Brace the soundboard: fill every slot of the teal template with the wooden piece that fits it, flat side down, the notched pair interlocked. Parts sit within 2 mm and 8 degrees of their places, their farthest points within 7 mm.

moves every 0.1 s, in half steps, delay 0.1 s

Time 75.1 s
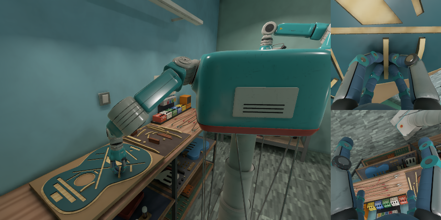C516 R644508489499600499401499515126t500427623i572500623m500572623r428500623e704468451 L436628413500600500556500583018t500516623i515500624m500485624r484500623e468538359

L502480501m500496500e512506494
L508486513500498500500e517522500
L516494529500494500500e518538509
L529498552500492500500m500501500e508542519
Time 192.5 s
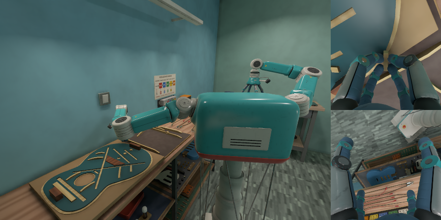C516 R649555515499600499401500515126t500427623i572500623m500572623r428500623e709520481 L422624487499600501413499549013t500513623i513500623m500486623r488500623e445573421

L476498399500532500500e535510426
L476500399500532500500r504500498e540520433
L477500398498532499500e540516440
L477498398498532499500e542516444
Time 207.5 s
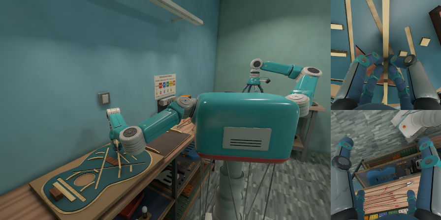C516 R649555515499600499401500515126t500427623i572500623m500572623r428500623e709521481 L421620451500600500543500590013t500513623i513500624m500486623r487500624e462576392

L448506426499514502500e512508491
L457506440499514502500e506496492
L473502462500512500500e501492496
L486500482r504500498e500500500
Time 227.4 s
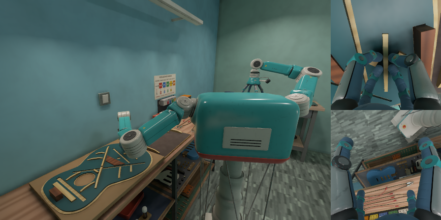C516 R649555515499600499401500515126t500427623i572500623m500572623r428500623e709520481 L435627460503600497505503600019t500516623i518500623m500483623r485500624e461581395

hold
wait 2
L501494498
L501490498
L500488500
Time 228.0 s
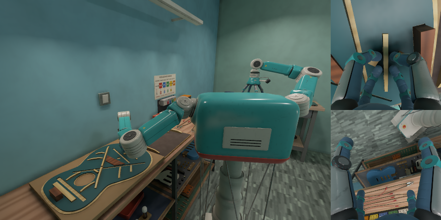C516 R649555515499600499401500515126t500427623i572500623m500572623r428500623e709520481 L435627460503600497505503600023t500518623i519500623m500482623r482500624e461581395

L500486500
hold
L500494497
hold
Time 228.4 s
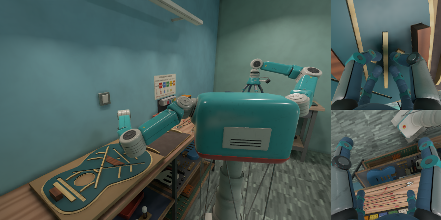C516 R649555515499600499401500515126t500427623i572500623m500572623r428500623e709520481 L435625460503600497505503600023t500518623i519500623m500482623r482500624e461580395

L500496500
hold
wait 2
L500492503t500501499i501500500m500498500r498500499
L503484510500496500500
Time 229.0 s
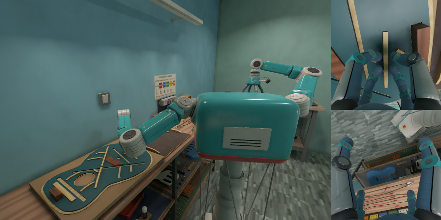C516 R649555515499600499401500515126t500427623i572500623m500572623r428500623e709520481 L435624460503600497505503600024t500518623i519500623m500482623r482500624e461580395

L508472529502492501500t500501500r498500500
L514464548502490501500
L518472569502488501500
L522488581502488501500
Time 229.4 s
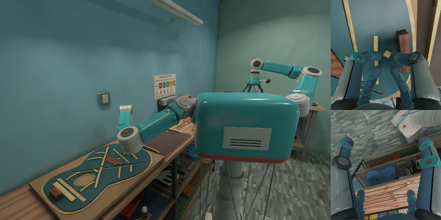C516 R649555515499600499401499515126t500427623i572500623m500572623r428500623e709520481 L438618468502600498499502600026t500520623i520500623m500480623r480500623e457579399

L522500587502488501500e460496570
L522510584503486502500e464484565
L520520573503486502500e472490557
L516526555502488501500e484506548
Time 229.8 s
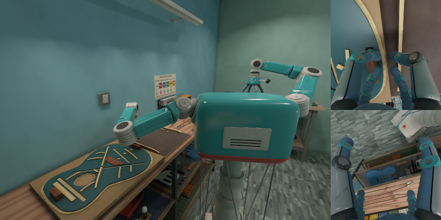C516 R649555515499600499401499515126t500427623i572500623m500572623r428500623e709521481 L442620487501600499489501599027t500520623i520500623m500480623r480500623e448577414

L509522534502492501500
L502512517
L502506504
hold
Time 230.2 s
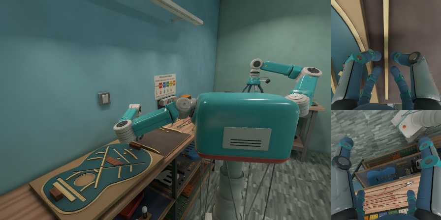C516 R649555515499600499401499515126t500427623i572500623m500572623r428500623e709521481 L444624493500600500484500599027t500520623i520500623m500480623r480500623e446578421

hold
hold
L500508500500498500500
L500518500
L500530500
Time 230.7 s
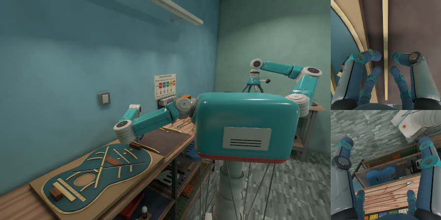C516 R649555515499600499401499515126t500427623i572500623m500572623r428500623e709521481 L444625493500600500484500599027t500520623i520500623m500480623r480500623e446579421

L498536499t500495500i496500500m500504500r505500500
L498528499m500505500r506500500
L501514498t500495500i495500500m500505500
L501504498t500495500i495500500m500505500r506500500
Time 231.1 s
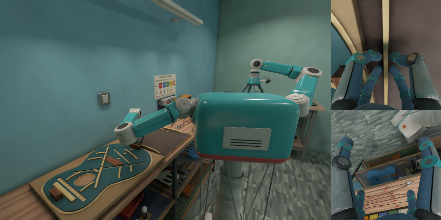C516 R649555515499600499401500515126t500427623i572500623m500572623r428500623e709521481 L444632493500600500484500599021t500516623i518500623m500482623r483500624e447581421

Lt500495500i495500500m500505500r506500500
Lt500495500i495500500m500505500r506500500
Lt500498499i498500499m500502499r503500499
Lt500487492i482500489m500518489r519500488
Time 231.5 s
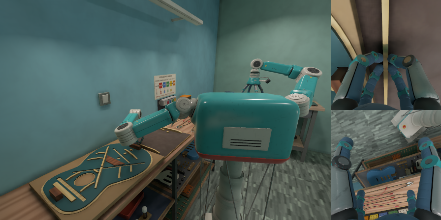C516 R649555515499600499401499515126t500427623i572500623m500572623r428500623e709521481 L444633493500600500484500599013t500512624i514500624m500486624r487500624e447581421

Lt500477483i468500474m500532474r532500473
Lt500471476i461500464m500539464r539500462
L500498500i463500465m500537465r537500464
Lt500474479
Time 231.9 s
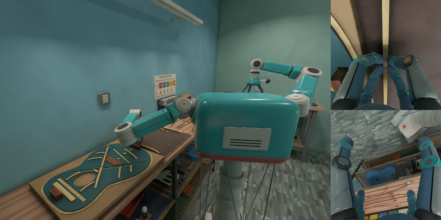C516 R649555515499600499401500515126t500427623i572500623m500572623r428500623e709521481 L444633493500600500484500599008t500510622i512500622m500488622r490500623e447581421

hold
hold
L500492500
L498486499
L498468493502496501500
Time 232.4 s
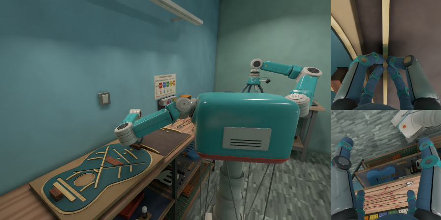C516 R649555515499600499401500515126t500427623i572500623m500572623r428500623e709521481 L444633493500600500484500599008t500509622i512500622m500488622r490500622e447581421

L495450486502492501500
L490440467500484500500
L479438444500476500500
L470450423502472501500
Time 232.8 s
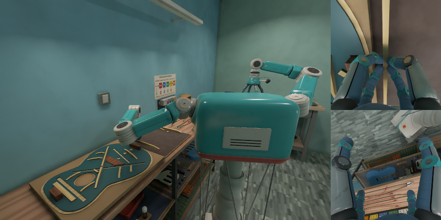C516 R649555515499600499401500515126t500427623i572500623m500572623r428500623e709521481 L443623490500600500477500597008t500509622i512500622m500488622r490500622e447578418

L467466408502472501500
L464482401500470503500
L461494398499470502500
L460498400499470502500
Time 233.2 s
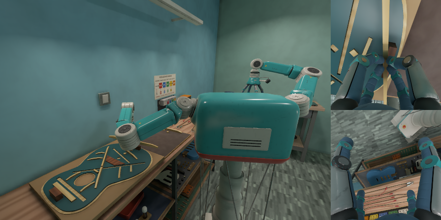C516 R649555515499600499401500515126t500427623i572500623m500572623r428500623e709521481 L436616471498600501457498590008t500509622i512500622m500488622r490500622e455577402

L462498401500472503500
L463498400500472503500
L463500400499470502500
L462504401499470502500e546508462
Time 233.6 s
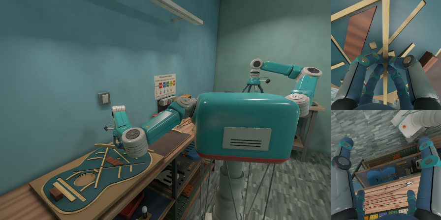C516 R649555515499600499401500515126t500427623i572500623m500572623r428500623e709521481 L427616449497600501438497578008t500509622i512500622m500488622r490500622e466576388

L464510405500472503500e544532478
L468520419500472503500e537536488
L475528436499474502500
L486522462499482502500
